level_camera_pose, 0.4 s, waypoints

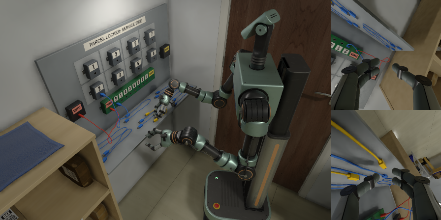R -110 980 1180, -53 69 -49, 44 -26 -86, 27, tips 0 -23 146, 12 21 147, -12 21 146. L -131 871 845, -86 40 32, -14 41 -90, 26, tips 0 22 145, 12 -22 147, -12 -21 146. Base. Camera 1849, -3 62 78, 100 5 0
R472745545447569451544474414027t500500500i500500500m500500500 L467718461414540532486541410026t500500500i500500500m500500500 B500500500

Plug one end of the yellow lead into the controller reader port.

R472752545452576457541476412019t500506499i500496499m500496499
